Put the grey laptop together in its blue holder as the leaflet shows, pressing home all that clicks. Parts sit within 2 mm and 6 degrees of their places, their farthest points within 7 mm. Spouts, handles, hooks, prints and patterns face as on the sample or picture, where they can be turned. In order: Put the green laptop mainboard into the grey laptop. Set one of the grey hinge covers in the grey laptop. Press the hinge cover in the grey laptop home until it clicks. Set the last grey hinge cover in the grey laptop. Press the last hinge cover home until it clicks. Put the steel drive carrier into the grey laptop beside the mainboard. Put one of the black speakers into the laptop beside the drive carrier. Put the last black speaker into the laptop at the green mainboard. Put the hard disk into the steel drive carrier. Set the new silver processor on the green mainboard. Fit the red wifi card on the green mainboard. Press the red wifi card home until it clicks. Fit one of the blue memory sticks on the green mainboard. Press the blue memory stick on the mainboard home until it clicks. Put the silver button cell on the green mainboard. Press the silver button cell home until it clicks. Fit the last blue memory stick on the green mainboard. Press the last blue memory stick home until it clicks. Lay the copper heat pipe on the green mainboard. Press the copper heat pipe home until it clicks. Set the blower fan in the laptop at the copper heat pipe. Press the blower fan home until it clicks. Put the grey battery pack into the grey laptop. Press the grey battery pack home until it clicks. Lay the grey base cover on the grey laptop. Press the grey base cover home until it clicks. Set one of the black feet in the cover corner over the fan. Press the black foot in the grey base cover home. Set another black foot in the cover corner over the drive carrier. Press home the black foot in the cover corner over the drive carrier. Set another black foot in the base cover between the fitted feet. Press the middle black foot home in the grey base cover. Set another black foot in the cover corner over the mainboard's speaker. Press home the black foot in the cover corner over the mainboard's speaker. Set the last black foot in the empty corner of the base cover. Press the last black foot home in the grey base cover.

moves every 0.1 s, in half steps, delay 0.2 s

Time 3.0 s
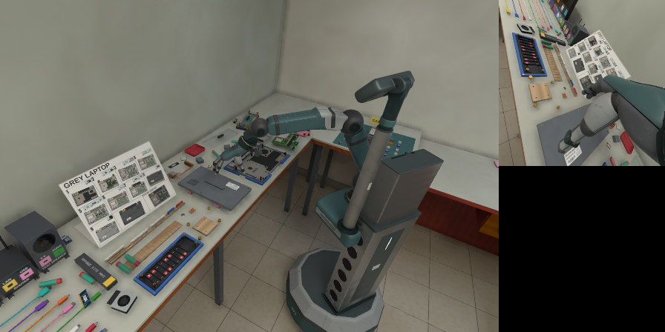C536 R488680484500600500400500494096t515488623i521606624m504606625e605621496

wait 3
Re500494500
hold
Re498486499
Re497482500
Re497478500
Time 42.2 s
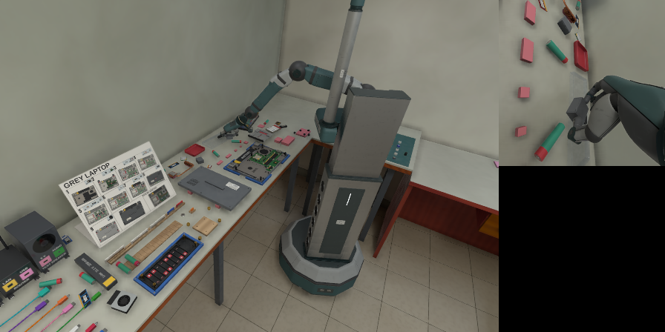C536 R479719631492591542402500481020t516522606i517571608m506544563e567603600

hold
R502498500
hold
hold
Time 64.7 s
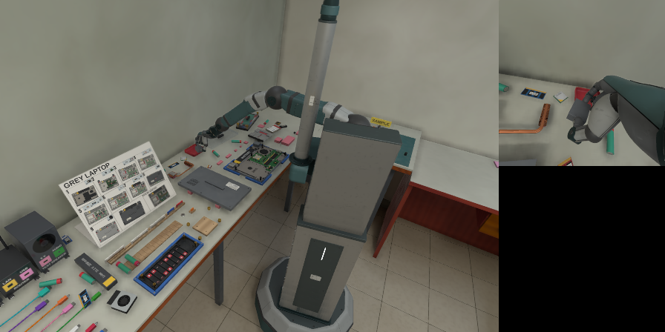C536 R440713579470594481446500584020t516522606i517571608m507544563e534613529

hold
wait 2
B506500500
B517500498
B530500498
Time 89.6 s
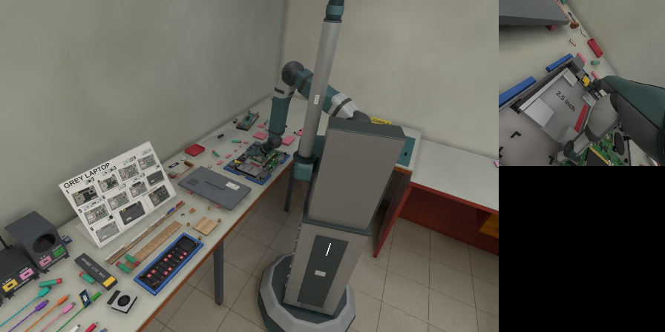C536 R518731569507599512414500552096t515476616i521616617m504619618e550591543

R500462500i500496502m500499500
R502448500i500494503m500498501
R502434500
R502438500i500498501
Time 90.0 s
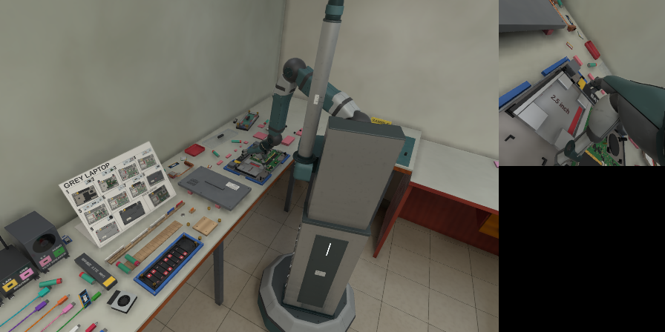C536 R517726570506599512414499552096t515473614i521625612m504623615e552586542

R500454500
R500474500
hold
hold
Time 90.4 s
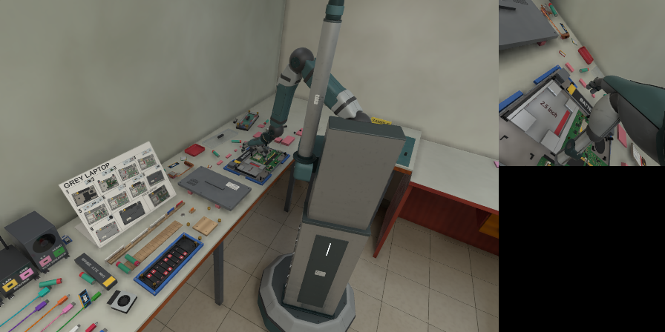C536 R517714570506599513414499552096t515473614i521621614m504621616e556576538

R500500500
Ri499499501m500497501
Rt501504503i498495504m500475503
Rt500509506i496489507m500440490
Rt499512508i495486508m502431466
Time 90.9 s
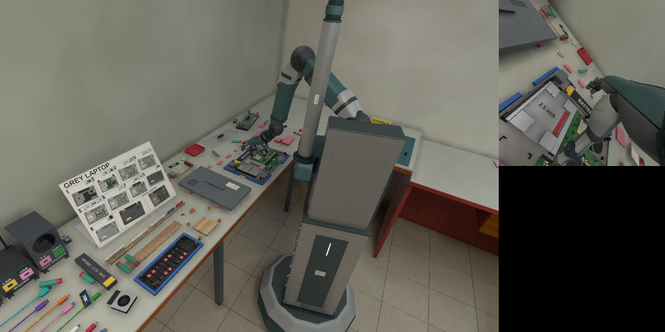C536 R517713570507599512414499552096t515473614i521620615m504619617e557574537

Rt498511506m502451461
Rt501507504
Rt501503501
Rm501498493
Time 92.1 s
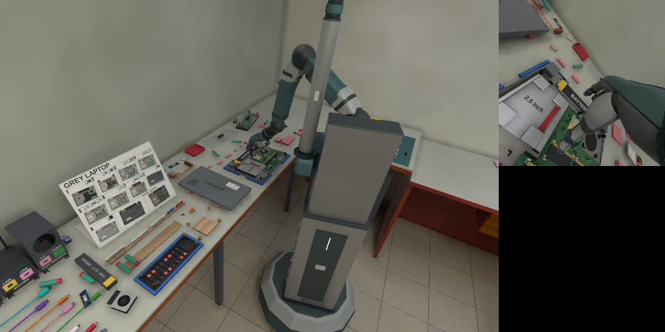C536 R520713580507599512415499552072t515487623i515606624m507543575e559575545

B562499490
B566499491
B568500492
B570499491
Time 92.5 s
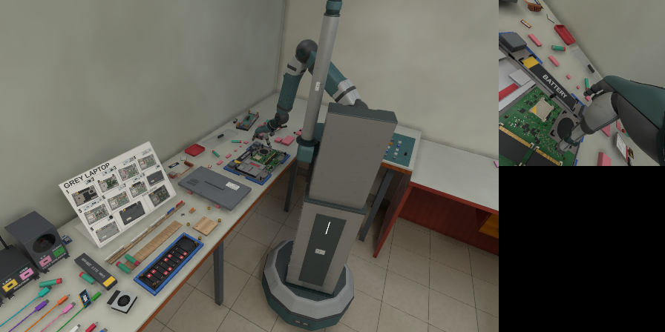C536 R529713606507599512416499555072t515487623i515606624m507543575e566575569

B570499490
B569499490
B565500492
B560500492
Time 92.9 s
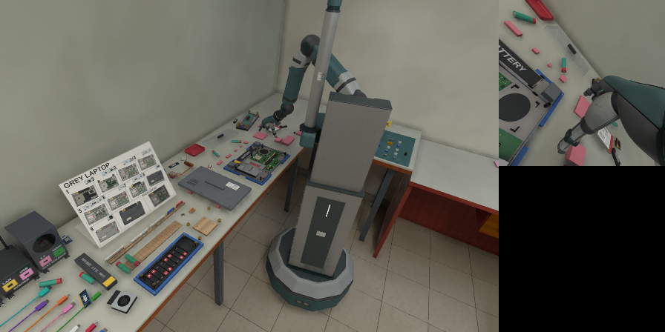C536 R540713637507599512418499557072t515487623i515606624m507543575e576575599

B554500492
B547500492
B539500494
B530500495
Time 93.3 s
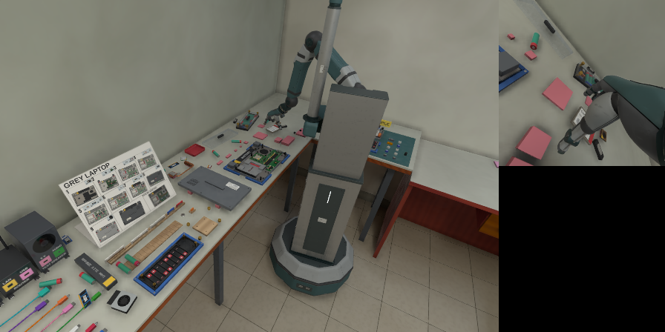C536 R550713662508599512419499559072t515487623i515606624m507543575e585575624

B520500497
B510500499
hold
hold
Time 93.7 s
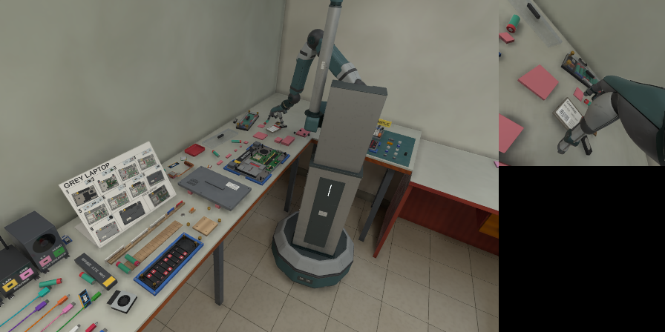C536 R555713674508599511420499560072t515487623i515606624m507543575e591575638

hold
hold
hold
hold
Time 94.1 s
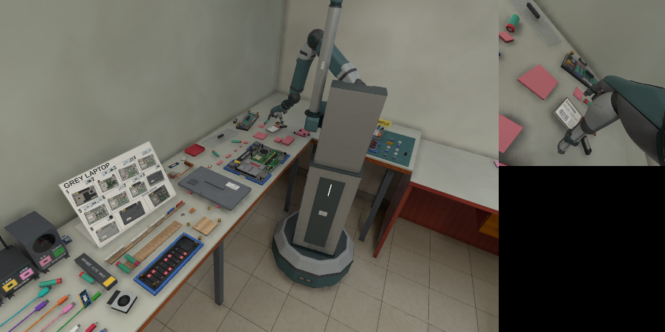C536 R555713674508599512420499560072t515487623i515606624m507543575e591575638

R510500511498508502500t500510502i500493502
R522500525495516505500t500514502i500489502
R534500540493524507500t500514501i500489501
R541498549493530507500i500488495
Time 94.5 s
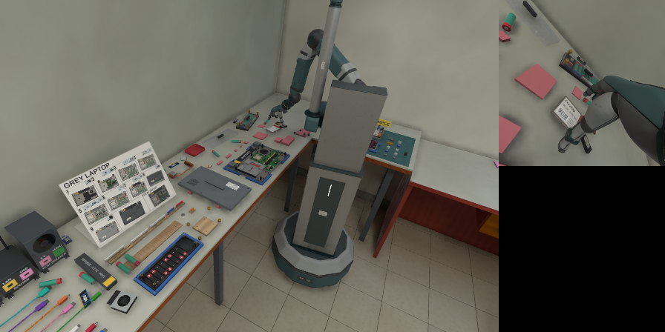C536 R556713676507599510422499563066t515491624i515602625m507543575e591575639

R544498554491532509500i500489491
R546500556491534509500i501487483
R548502556493534509500t500500497i501489486
R548506556493532511500t500505494i501490492
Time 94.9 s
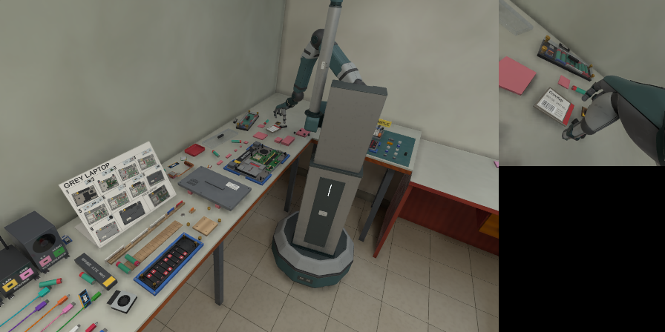C536 R564712686502600503438499578044t516504626i516584619m507543575e597575644

R546516554493532509500t501511486i501490498
R543526548493528509500t500511484i500495500
R531532534497520507500t500509487i500496499
R519532520499510504500t500508494i500498500
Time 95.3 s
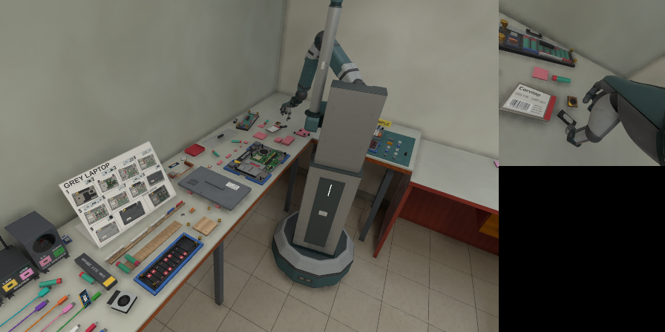C536 R573715697495600498458500591029t517513616i517571608m507543575e603577650

R509522509500504502500t501509498
Rt500500499i501497499m500500499
Rt500500499i500499500
Rt500501500
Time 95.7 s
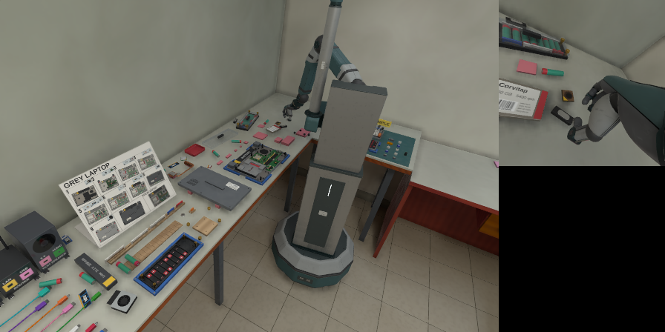C536 R576721700492600497465500594018t517523607i517568608m507543575e605583654

hold
R500502498
R495518497t500502499i500498499
R489538495500498500500t500502500i500501500
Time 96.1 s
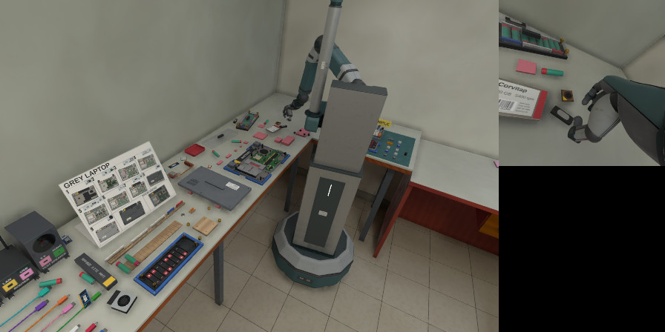C536 R576720700492600497465500594017t517523607i517567608m507543574e605583655

R487546496
R487542496500498500500
R493534495
R495528497
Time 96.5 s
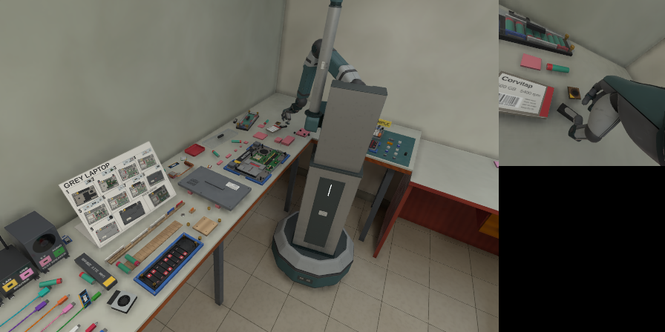C536 R574728699492600497464500593015t517525607i517568608m507543574e603589656

R498524498
R498522500
R500514500
hold
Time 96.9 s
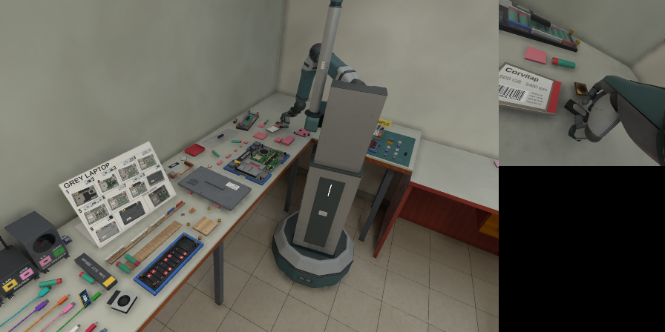C536 R573734699492600497463500593015t517525607i517568608m507543574e601595658

hold
hold
Rt501505500i501495500
hold
Ri501495500
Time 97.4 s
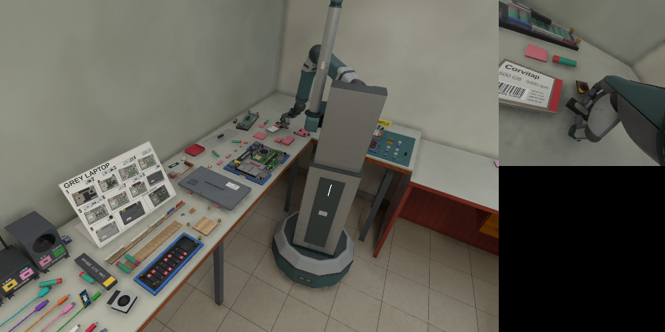C536 R573735699492600497463500593015t517526607i517568608m507543574e601597659

Ri500495500
Rt500501500i500495500
Rt500502500i500495500
Rt500500499i500499500
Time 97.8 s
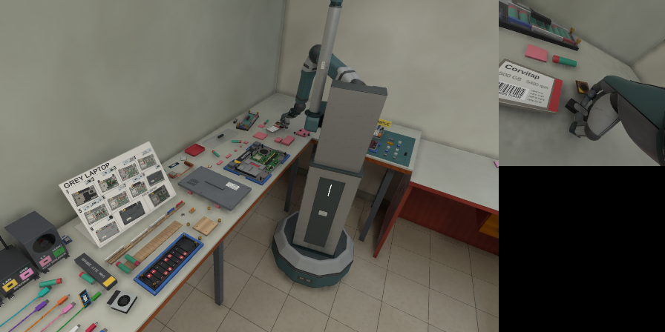C536 R573735699492600497463500593007t518530607i518561608m507543574e601597659

Rt500501499i500498499
Rt501503498i501497498m500500497
hold
Rt500504499i501495498m500500497
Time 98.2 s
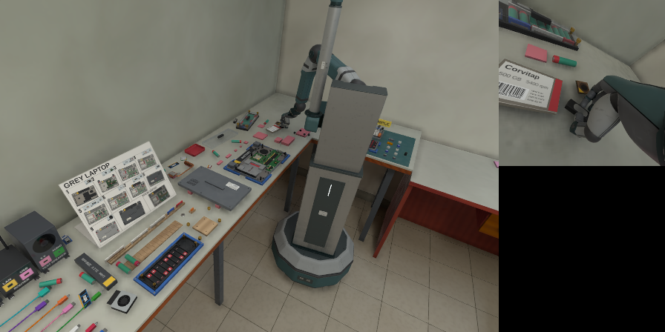C536 R573735699492600497463500593006t518531606i518560608m507543574e601597659

Rm500500497
Rm500500497
Rm500500497
hold
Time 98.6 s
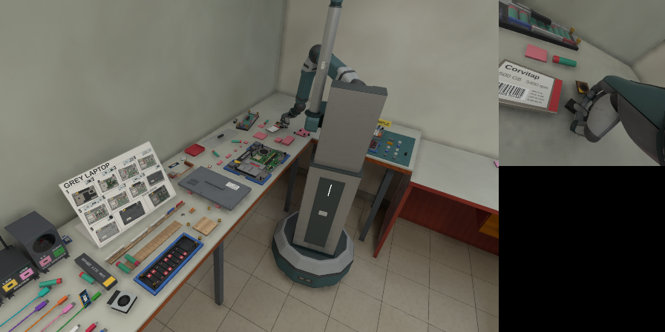C536 R573735699492600497463500593005t518532607i518560608m507543570e601597659

R500498500m500500497
R500490500
R500476500
R500460500m500501498
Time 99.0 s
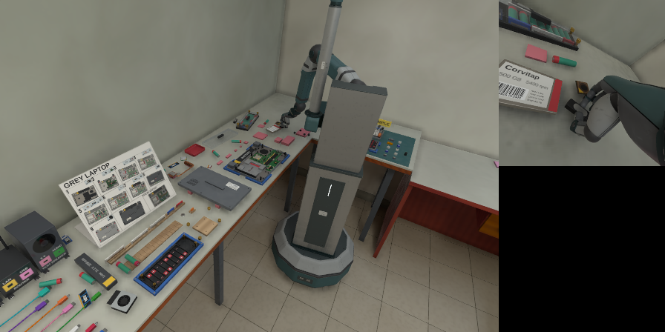C536 R573735699492600497463500593005t518532607i518560608m507543566e601597659

R500442500
R500420500
R500414500500500500500m500501498
R500428500
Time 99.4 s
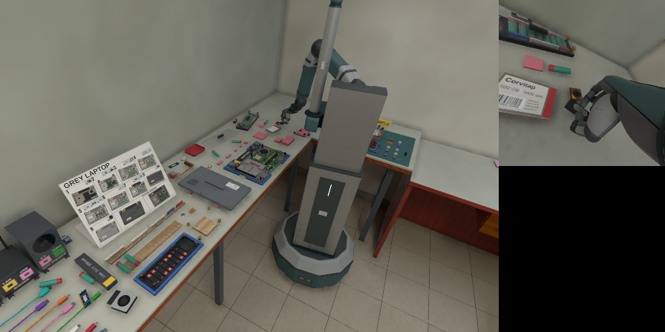C536 R573725699492600497463500593005t518532607i518560608m507544564e602589656

R500456500
R500480500
hold
hold
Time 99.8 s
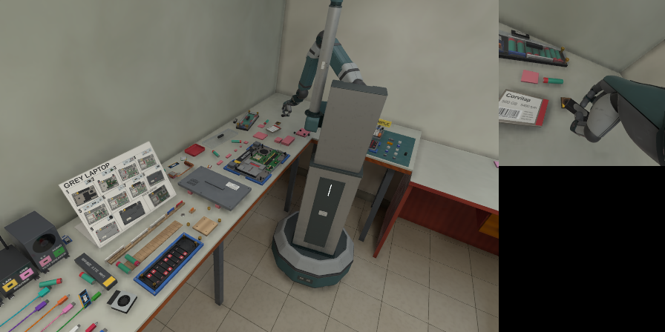C536 R574712699492600497463500593005t518532607i518560608m507545562e605577650

hold
B499500502
B496500508
B491500519
B485500530
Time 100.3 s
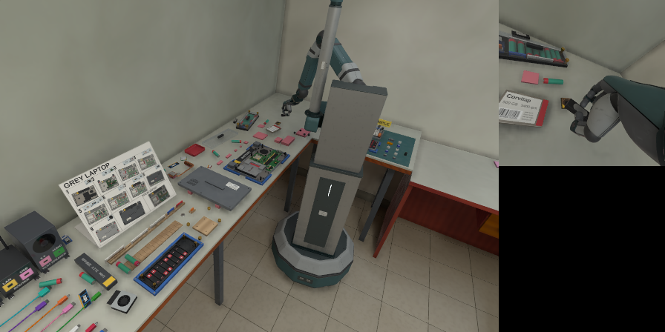C536 R573712699492600497463500593005t518532607i518560608m507545562e605576650

R498500496 B480499541
B476499550
B472498558
R500498500 B469498565
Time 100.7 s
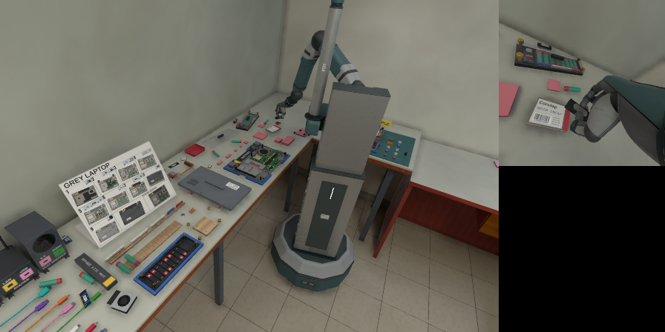C536 R559712685492600496454500589005t518532607i518560608m507545562e597576642

B466498571
R500498498 B463497574
B461497579
B461497580
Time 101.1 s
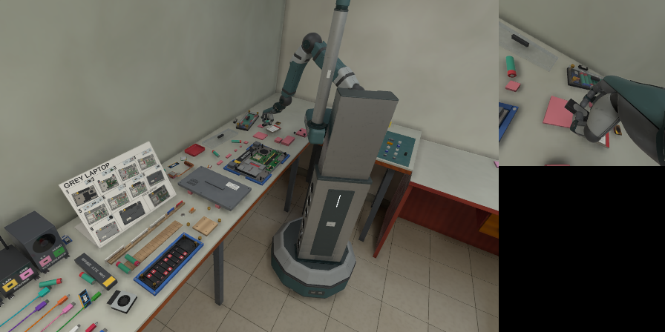C536 R535712655493600494438500578005t518532607i518560608m507545562e582576621

B461497581
B461497580
B462497577
B464497573
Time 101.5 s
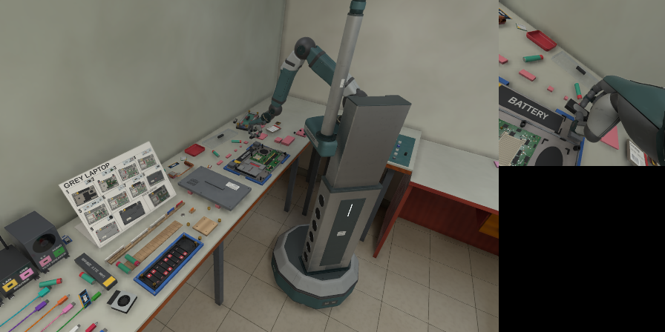C536 R514712613495600493421500561005t518532607i518560608m507545562e568576591

B467497568
B470498561
B474498552
B477499545
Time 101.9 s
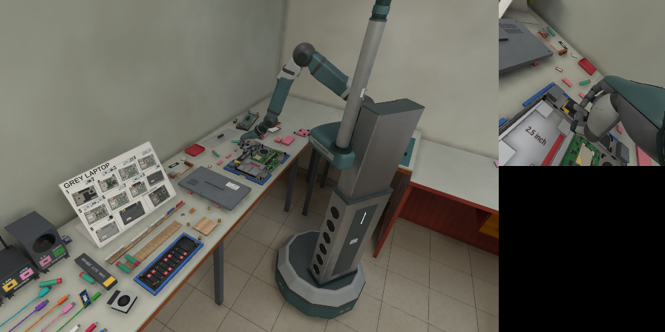C536 R505712571496600492409500542005t518532607i518560608m507545562e562576561

B482499536
R500500500 B487499526
R500500503 B493499516
hold
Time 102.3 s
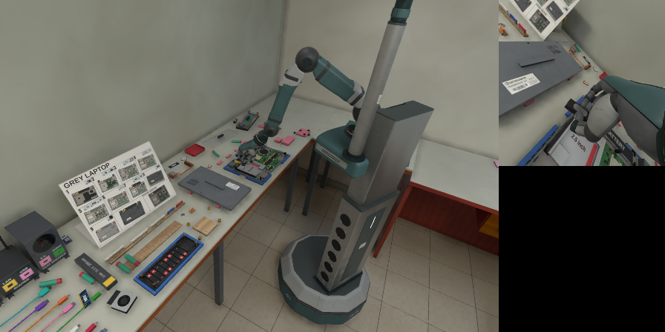C536 R504712547497600492405500531005t518532607i518560608m507545562e562576542

R500500503
hold
hold
R521500504497504500500 B500500500
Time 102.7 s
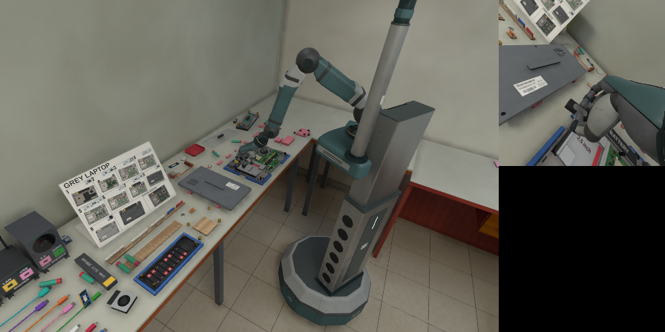C536 R504712545498600492404500530005t518532607i518560608m507545562e563576538

R544500511497508500500
R567500519496514499500
R581502522493518499500
R590514521493520499500
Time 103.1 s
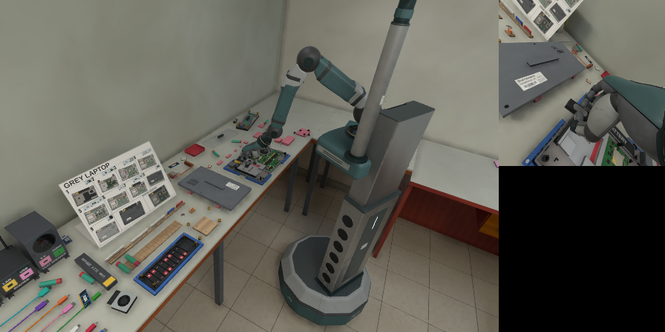C536 R510712546497600491406500533005t518532607i518560608m507545562e563575539

R586528520494518497500
R566548518494514497500
R544560514496512499500
R523554508
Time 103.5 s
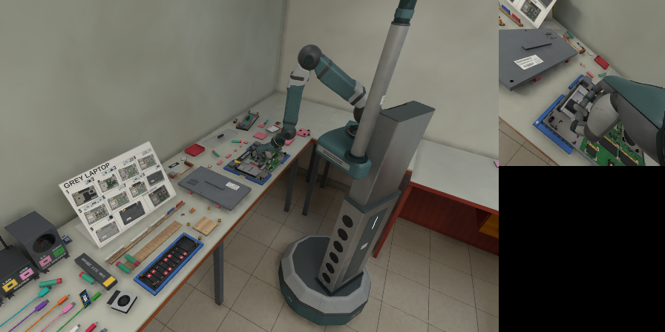C536 R528716550497599486411503546005t518532607i518560608m507545562e565575544

R507540504
R501522501
hold
hold
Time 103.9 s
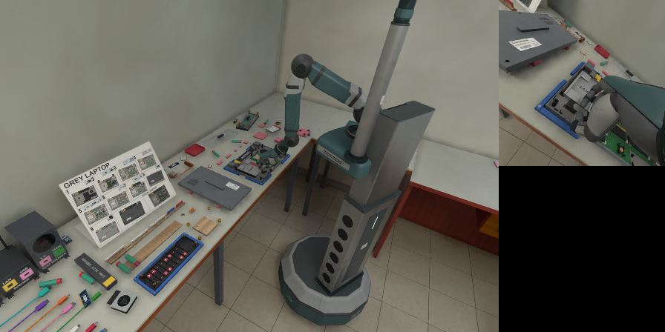C536 R532726551496599485413504549005t518532607i518560608m507545562e560585548

hold
R500512503
R500522503
R500522500
R500516500500500500500
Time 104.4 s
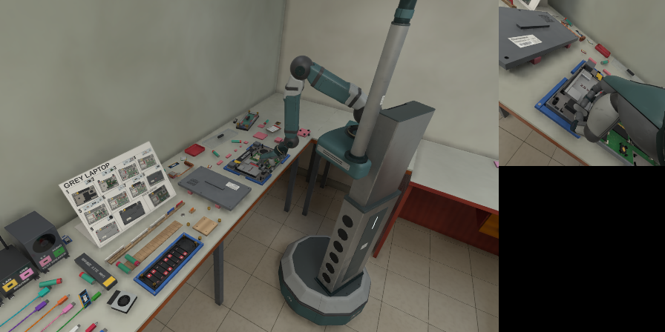C536 R532728551496599485413504549005t518532607i518560608m507545562e559587549

R500512500
R501510501
R500506500
hold
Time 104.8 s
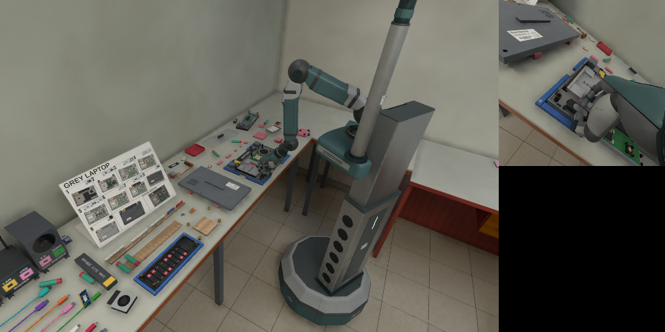C536 R532732551496599485413504549005t518532607i518560608m507545562e558590549

R500502500
hold
Rt500502499i501496498
Rt500501499i500498499
Rt500499500i500501500
Rt500496500i500503500
Rt500494500i500505500
Rt499494501i499507500m500499505
Rt499498500i499505500m500498507
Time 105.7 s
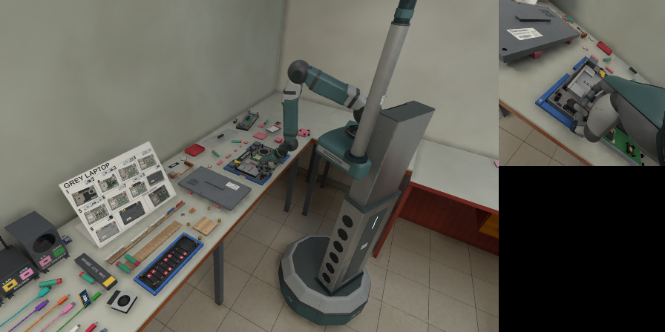C536 R532732551496599485413504549007t518531607i518561608m507545562e557591549

Ri499502500m500499509
Rt500502499
Rm500500505
hold
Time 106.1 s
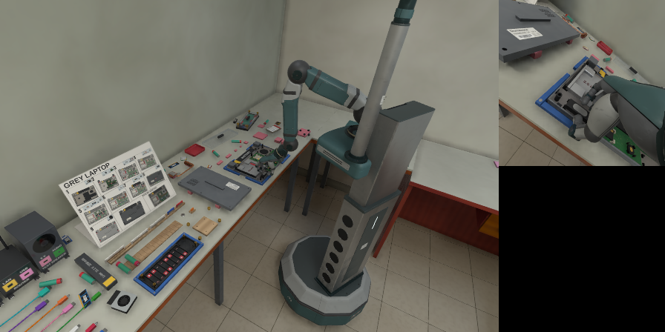C536 R532732551496599485413504549014t517526607i517567608m507543569e557591549

hold
R500492500t500498500i500502500
R500482500
R500468500
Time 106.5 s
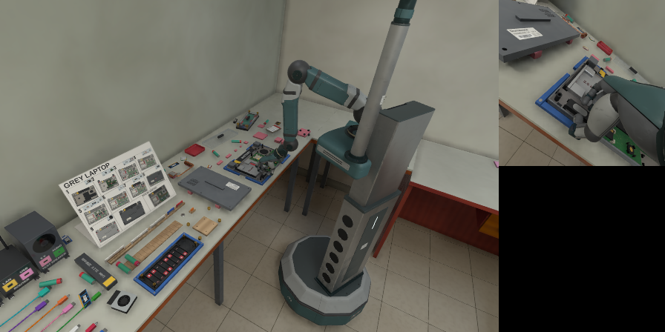C536 R532732551496599485413504549013t518527606i517567608m507543574e557591549

R500456500
R503440500
R500428500
R500438500
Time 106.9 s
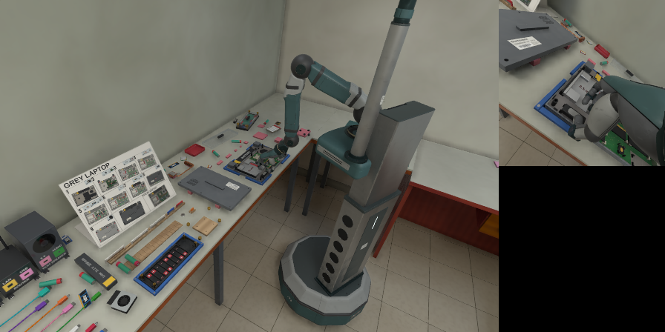C536 R532725551496599485413504549015t517525606i517569608m507543574e560585549

R500456500
R500478500
hold
hold
